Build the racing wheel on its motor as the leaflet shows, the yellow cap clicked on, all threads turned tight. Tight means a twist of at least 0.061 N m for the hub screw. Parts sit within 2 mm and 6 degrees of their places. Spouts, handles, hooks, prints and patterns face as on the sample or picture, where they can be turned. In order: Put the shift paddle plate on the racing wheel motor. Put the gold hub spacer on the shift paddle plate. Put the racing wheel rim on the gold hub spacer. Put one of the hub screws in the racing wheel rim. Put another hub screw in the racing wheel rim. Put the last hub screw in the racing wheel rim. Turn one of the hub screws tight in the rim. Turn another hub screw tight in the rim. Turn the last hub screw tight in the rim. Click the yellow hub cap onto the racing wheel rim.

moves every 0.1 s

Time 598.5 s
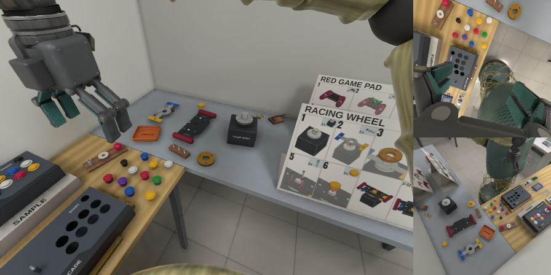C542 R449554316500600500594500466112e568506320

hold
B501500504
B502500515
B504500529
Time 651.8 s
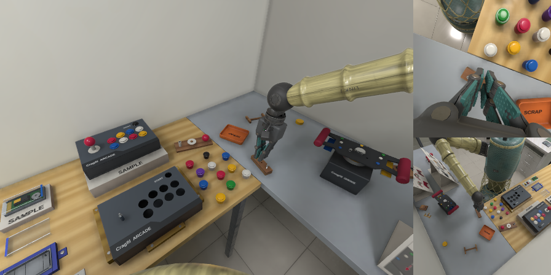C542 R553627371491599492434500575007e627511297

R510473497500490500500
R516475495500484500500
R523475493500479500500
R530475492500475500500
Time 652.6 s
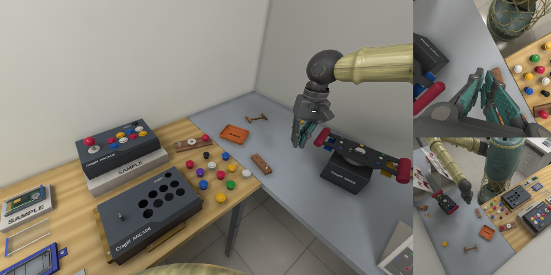C542 R580603363498599488401500512007e645512277

R546479488500469499500
R547481489499469499500
R548484489499468499500
R548488489500469499500
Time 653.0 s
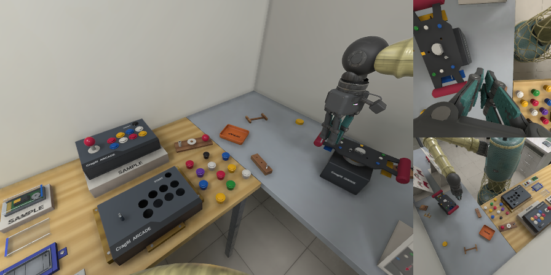C542 R601595358504599489406500465007e656517264

R549492490500469499500
R550495490500469499500
R549498491500470499500
R547501491500471499500
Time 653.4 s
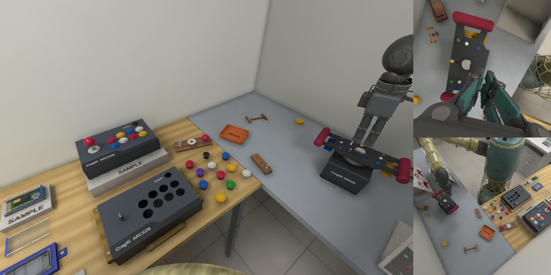C542 R623594354509599492432500427007e666524250

R541505493500475499500
R533508495499479499500
R524509497499484499500
R516510498500488500500
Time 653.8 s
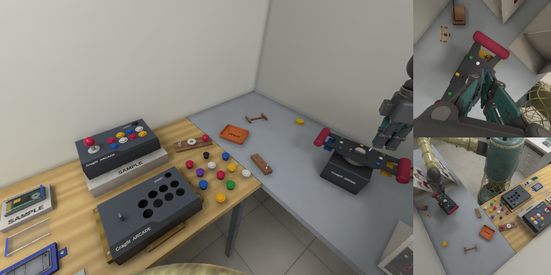C542 R636597352511599494456500410007e671531242

R508509498500493500500
R503508500
R500506501
R499504500
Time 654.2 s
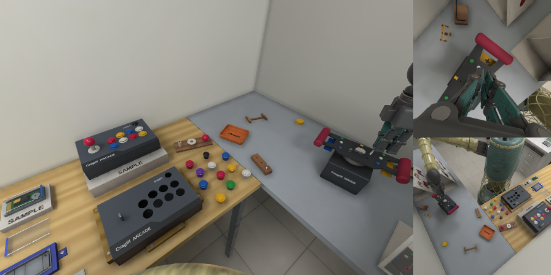C542 R638600351511599495460500408007e672533241

hold
R499501500
hold
hold
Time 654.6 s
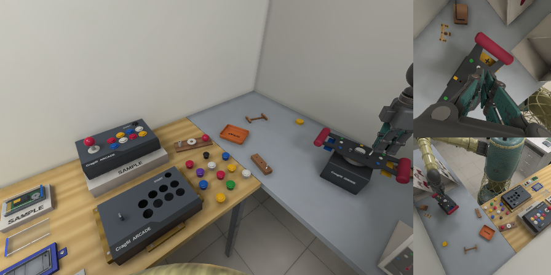C542 R638601351511599495460500408007e672533242

hold
R499504499e502505499
R498507499
R498508499
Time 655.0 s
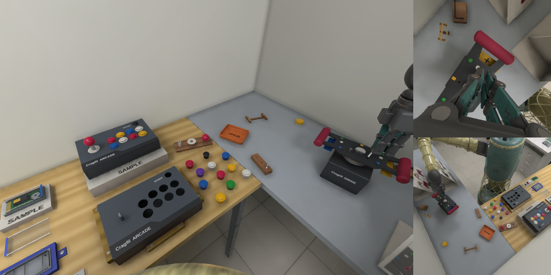C542 R637603351511599495460500408007e673534242

R499506500
R500505500
R500504500
R500504500
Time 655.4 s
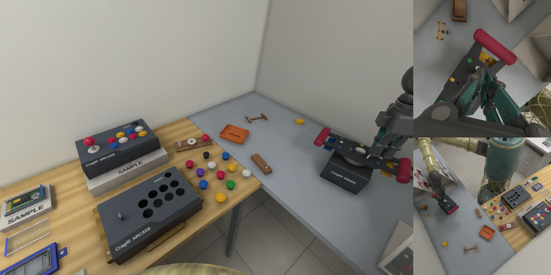C542 R637605351511599495460500408007e673535242

R499503500
R499501500
hold
hold
R499503500
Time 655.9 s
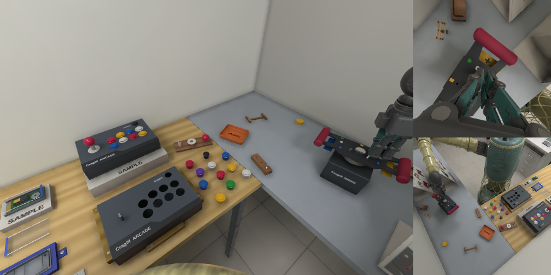C542 R637606351511599495460500408007e673535242

R499507500
R500508500
R500507500
R499505500501499500500
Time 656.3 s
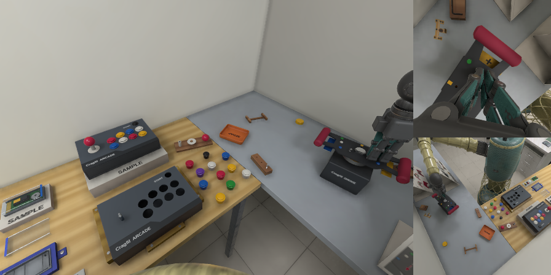C542 R638610351511599495460500408007e673536242

hold
R498501500500500500500
hold
hold
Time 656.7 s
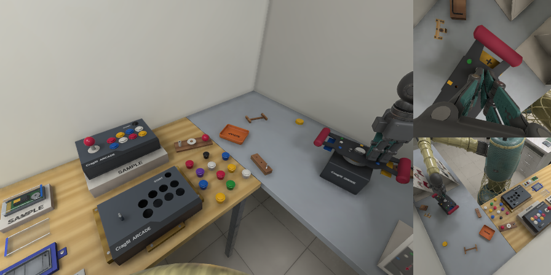C542 R638610351511599496460501408007e673536242

R499501499500507500500
R498501497500517500500
R496501496499532500500
R494501495499545501500
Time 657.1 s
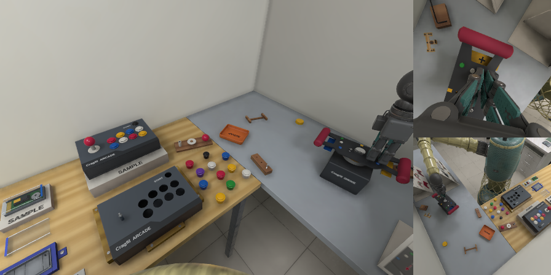C542 R637610350509599492430500428007e673535243

R492501496500550501500e498496502
R491501497500553500500e498496502
R490501499500554500500
R490501501500554501500
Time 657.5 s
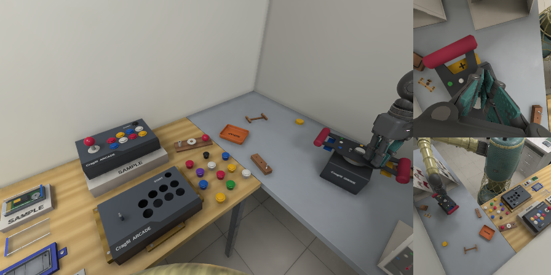C542 R633610349501599488400501500007e672533243

R491500502500550501500
R492498503500543501500
R495497503500530501500
R497497502500513500500
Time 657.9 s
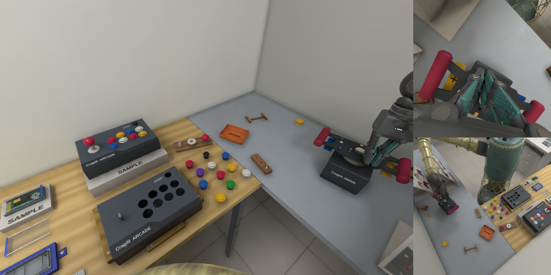C542 R631610349494599489414500551007e670529243

hold
hold
R499497502501500500510
R499497502501500500509
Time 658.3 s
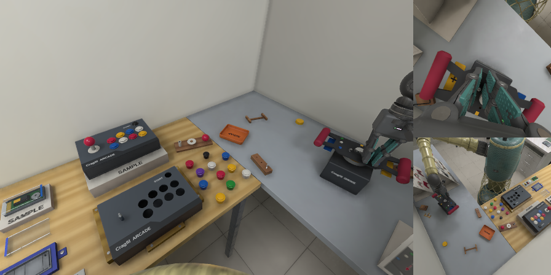C542 R631609350494599489415500552017e670529243

hold
hold
R499497500
R497487500500499500500
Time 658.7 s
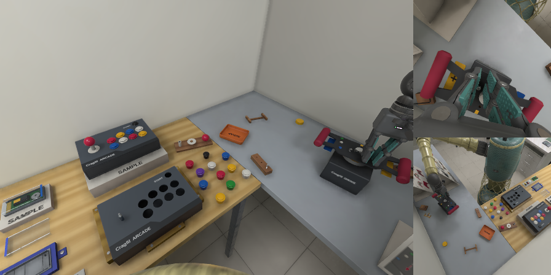C542 R630608350494599489414500552016e670529243

R494480500500496500500
R487483502500491500500
R480490504500487500506
R472493507500482500500e493495518
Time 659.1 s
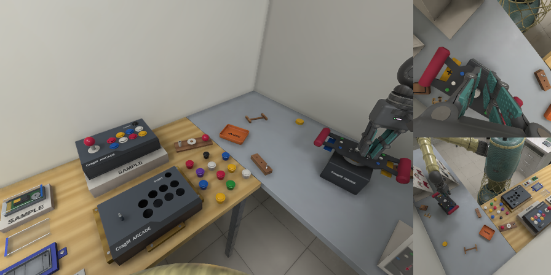C542 R624602351495599489407500538022e668526245

R465494508500477500500e491495522
R459495509500473499500e488493527
R456497510500471499500
R454501510500469500500
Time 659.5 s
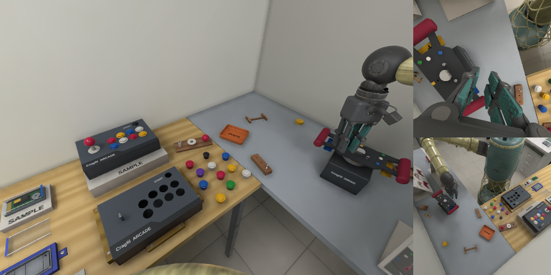C542 R606600355501599488400501496022e663523256

R455506510500469501500
R457510510500470500500
R458514510500470500500
R458519510500470501500
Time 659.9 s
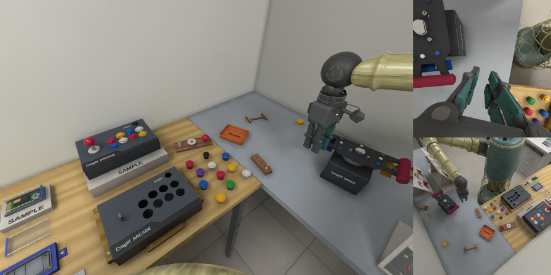C542 R587605359507599489413501451022e656522270

R460523509500470501500
R463527508500470500500
R466529508500472500500
R471529507500475500500e489516527
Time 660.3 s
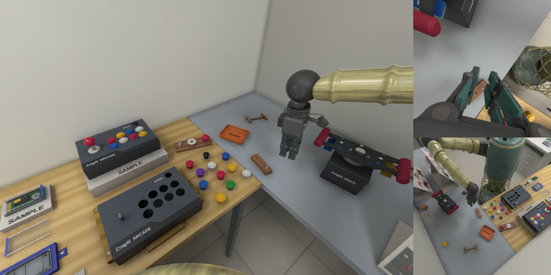C542 R571617363511599493443500418022e648525285

R477527506501479501500
R484524504501484501500
R490520502500489500500
R494515501500493500500
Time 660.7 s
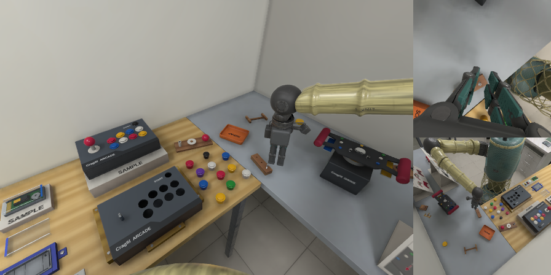C542 R564627365512599495462500407022e645531293

R497510501
R499506500500499501500
R500504500500499500500
R500503500
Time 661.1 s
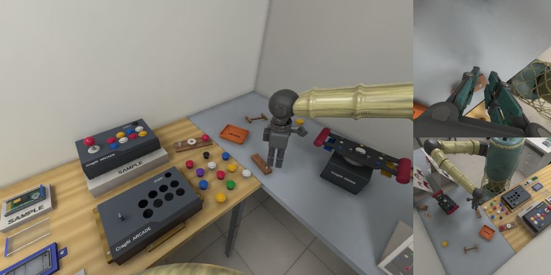C542 R564630365512599496465500406022e644533295

hold
hold
R500500500
R499505499
R499510499
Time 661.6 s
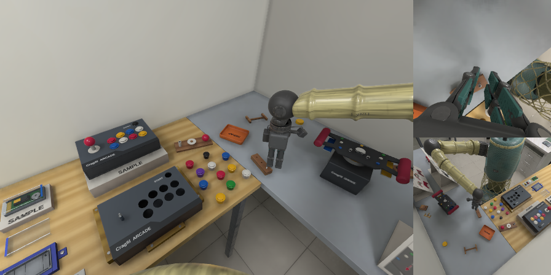C542 R564631365512599496465500406022e644533295

R499511499
R499509499
R499506499
R500503500
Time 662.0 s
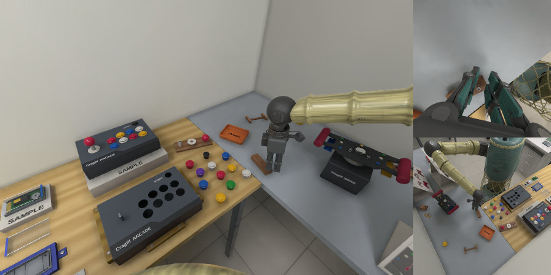C542 R564635364512599496465500407022e644535296

R500501500
R500500500500500500478
hold
hold
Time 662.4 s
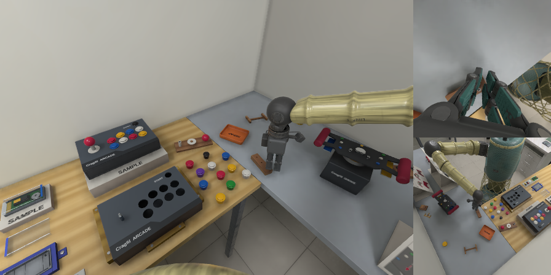C542 R564636364512599496465500406007e644535296

hold
hold
R499500500
hold
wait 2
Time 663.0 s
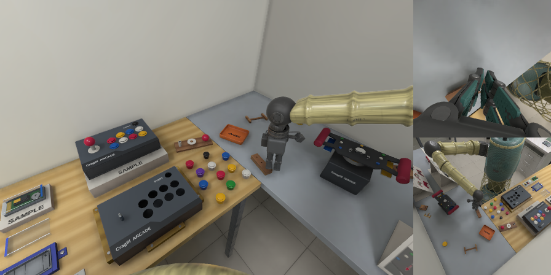C542 R564636364512599496465500407007e644535296

R500490500
R500480500
R502475500500497500500
R504475500500493500500
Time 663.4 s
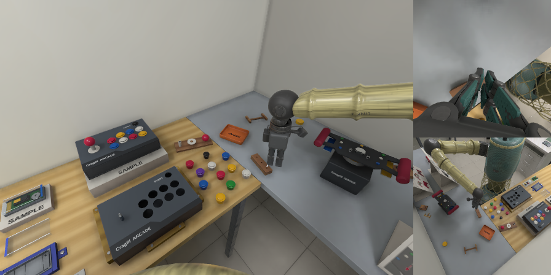C542 R564629365512599496466500406007e645532294

R508474500500489500500
R511472501500485500500
R516471501500479500500
R521472501500474500500e515500480
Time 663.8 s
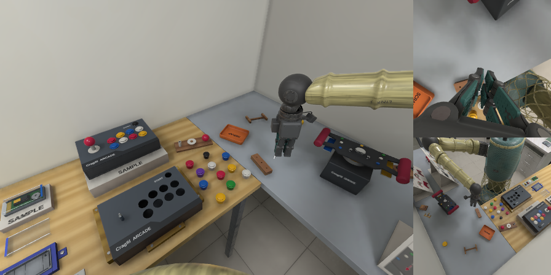C542 R569617365512599499490500401007e649528287

R526470502500471500500e518502477
R530467503500470499500e518501474
R533469503500470499500
R536473503500469499500
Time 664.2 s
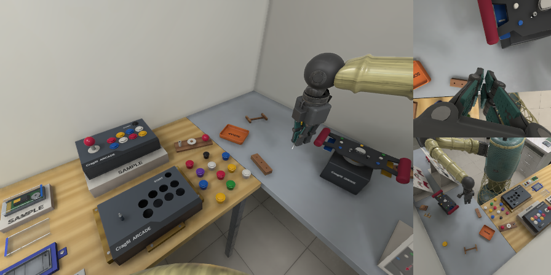C542 R582603366511599505534500406007e657529276

R540479503500469499500
R542483503500469499500
R543487504500469500500
R543490504500469500500
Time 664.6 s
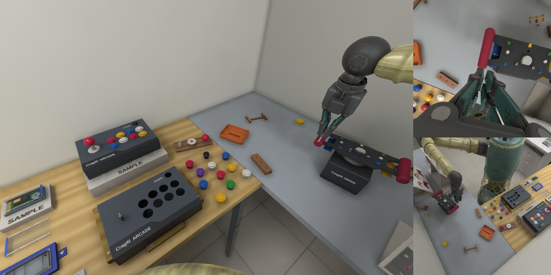C542 R601595367507599509574501432007e665534263

R544493504500469499500
R545495504500469499500
R543500504500470499500
R540503504500471499500
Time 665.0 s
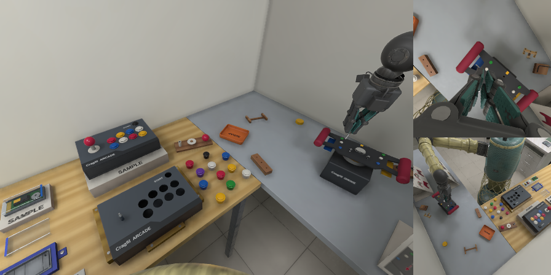C542 R620593369502599512596501473007e671541254

R535505504500475499500e509517490
R528508503500479499500
R520510502501484499500
R512510501501489499500
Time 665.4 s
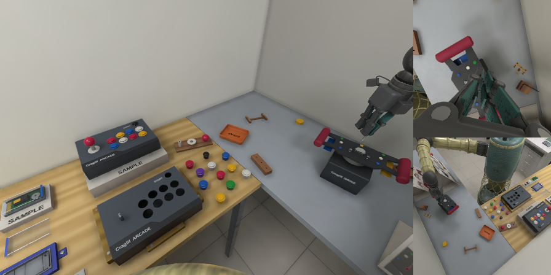C542 R633597370499599512600500506007e675547250

R506508500500494500500
R502507500
R500506500500499500500
R499504500
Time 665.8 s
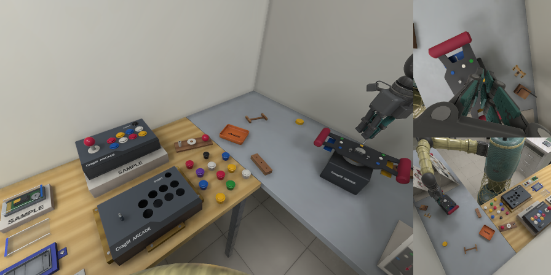C542 R635600370498599512599500512007e675549250

R499502500
R499501500
hold
hold
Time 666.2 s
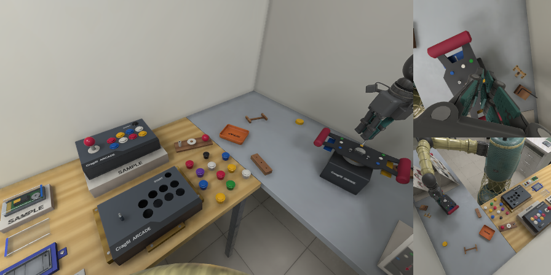C542 R635601371498599512599500512007e675549250

R499504499
R500508498
R500508499
R500505500
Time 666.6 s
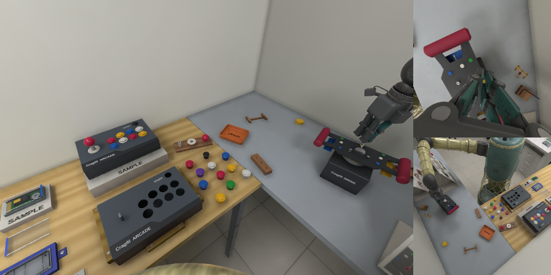C542 R636604370498599512599501512007e676550249

R499504500
R499505500
R499504500
R499503500
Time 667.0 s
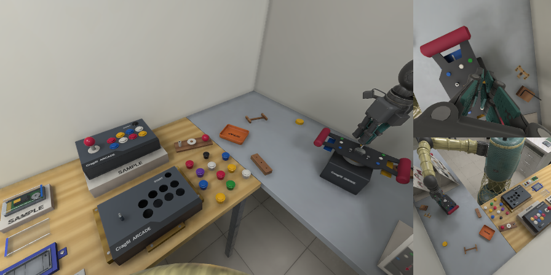C542 R635606370498599512599500512007e676551249

hold
hold
hold
R500503500
R499507500
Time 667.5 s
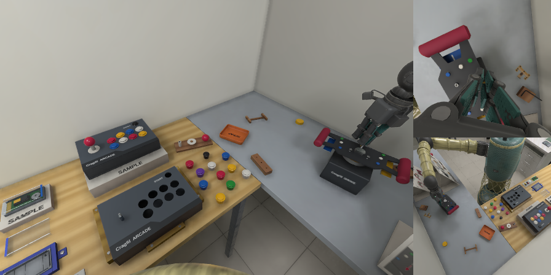C542 R636607370498599512599500512007e676551249

R499508500
R500507500
R500505500
R500503500
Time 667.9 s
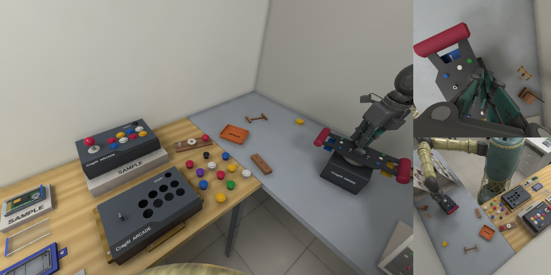C542 R636610370498599512599500512007e676552250

hold
hold
R501502500500508500500
R502502500500518500500
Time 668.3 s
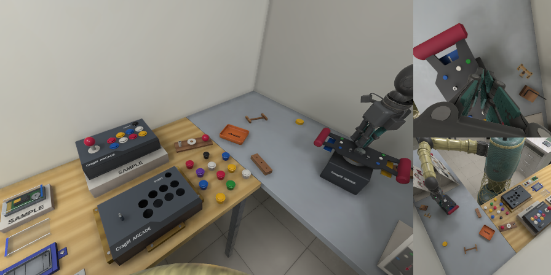C542 R636610370499599512600501503007e676552250

R504501499500531500500
R506501498500542500500
R506501496500548500500e498495502
R506501495500549500500e498496503
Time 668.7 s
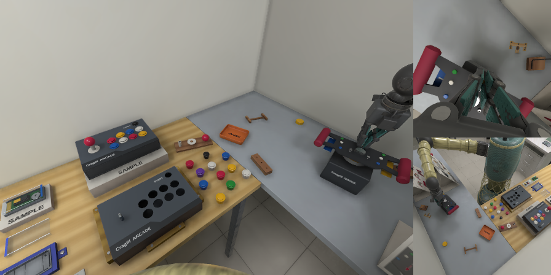C542 R639610369507599510582500443007e676549250

R505501493500550501500e498495503
R504501492500550501500e497494504
R502500492499549500500e497493503
R501499492499545500500
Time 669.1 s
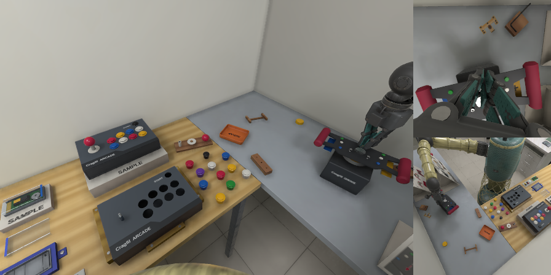C542 R640610366512599503522500403007e674547251

R500497493500535501500
R499497495500519500500
R499497497499506500500
hold
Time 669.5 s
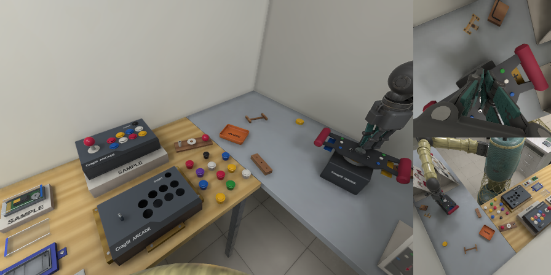C542 R641610365512599500497500400007e674545251

hold
R499498501500492500510
R499499503500482500506
R498499506499468500500
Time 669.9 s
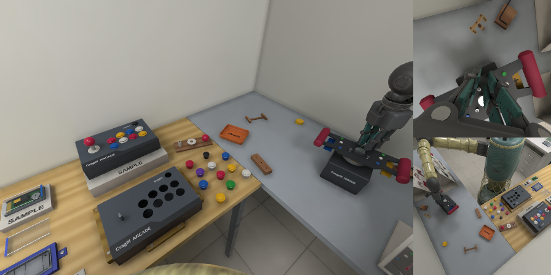C542 R641609366512599502516500401012e674545252

R497500508499455500500
R496500507500450500500e504509496
R495500505500450500500e504511497
R494500505500449500500
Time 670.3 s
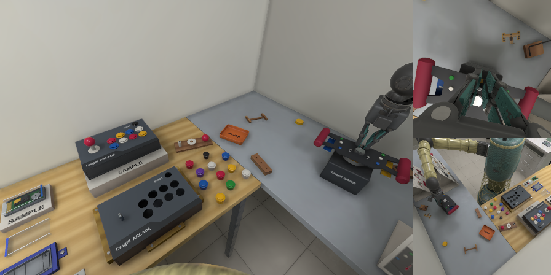C542 R639610369507599509579500439013e675549251

R493500504500451500500
R492499502501453500500
R492499501501457500500
R494500500500466499500
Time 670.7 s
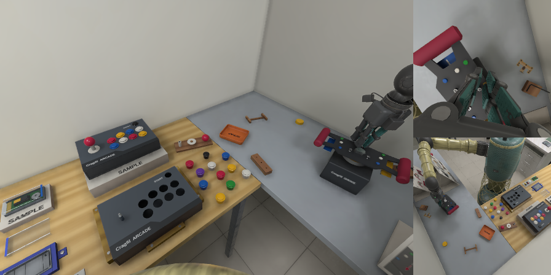C542 R636610370499599512600500503013e676551250

R497503500500483499500
R498504500
R499503500
hold
hold
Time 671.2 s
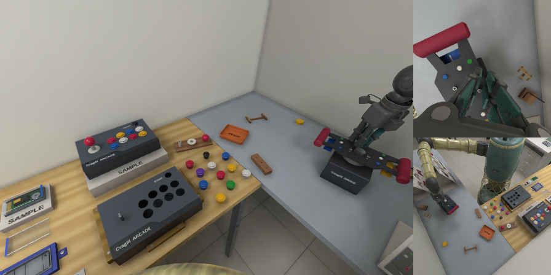C542 R635611370499599512599500512013e676552250

R501499500500508500494
R502497500500518500500e500500500
R504497499500531500500
R506497499500543501500
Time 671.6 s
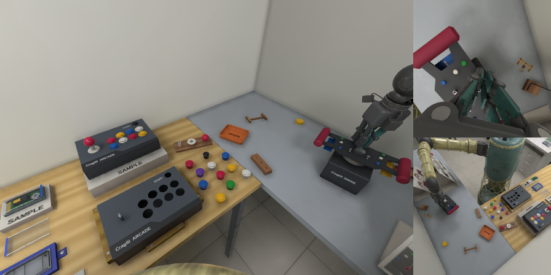C542 R636610370502599512599500485007e676551250

R506497497500548500500
R506497496500548500497
R505497495500549500500
R504497494500550500500e497495505
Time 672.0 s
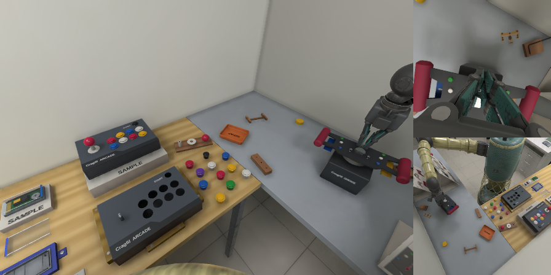C542 R640610368509599508563500423007e675547251

R503497493500549501500
R501497494500544501500
R500497495500533500506
R499497499500510500500
